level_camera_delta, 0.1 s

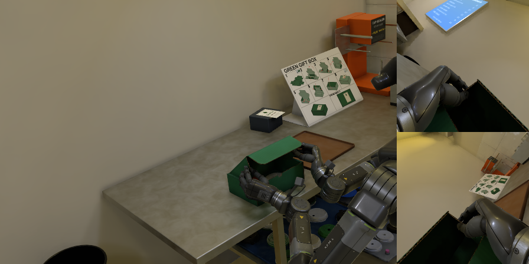R 239 784 1614, -82 -25 52, 58 -31 76, 0, tips 15 39 124, 20 54 126, 4 52 125, -13 48 120, -27 48 109. L 61 784 1482, -25 -24 94, 90 31 32, 0, tips 16 -39 124, 21 -54 127, 4 -52 125, -12 -49 121, -27 -48 109. Base. Camera 914, -6 38 92, 99 14 0

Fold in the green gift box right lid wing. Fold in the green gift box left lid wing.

R497503500500499498500t497517493i500486494m501494497r500500500l499500500 L501503500499500500500t500501500i500499500m500499500r500498500l500498500 B500500500
